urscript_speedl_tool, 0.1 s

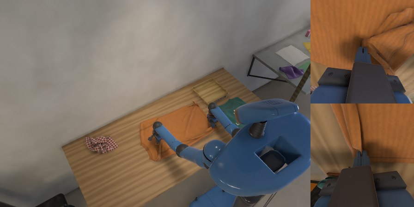R 444 1910 1326, 11 98 -17, -53 21 83, 4. L -36 1907 1177, 0 100 0, 53 0 -85, 3. Base. Camera 2741, -2 77 64, 100 3 0

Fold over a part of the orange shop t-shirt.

speedl(in_tool([-0.005, 0.035, -0.007, 0.00, 0.00, 0.00]), a=5) # right
rq_move(249) # right
speedl(in_tool([-0.012, -0.034, -0.010, 0.00, 0.00, 0.00]), a=5) # left
rq_move(252) # left
set_base([0.000, 0.000, 0.00])
